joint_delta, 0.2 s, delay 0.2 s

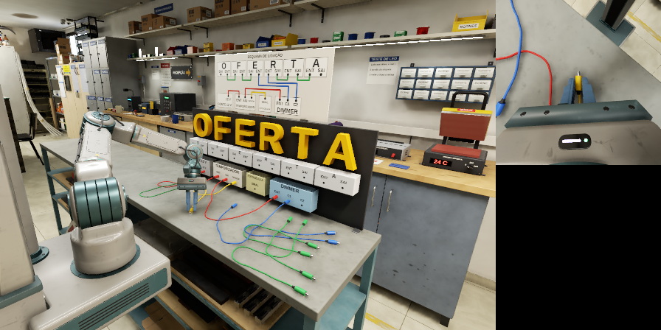R joints -72 69 -73 108 48 77 114, 438 124 876, -32 -31 -90, -69 73 0, 14. Torso joints 519. Base. Camera -177 -680 1363, 73 61 -29, 65 -76 2

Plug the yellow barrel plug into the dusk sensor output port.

R500492492496490508501486 B500500500
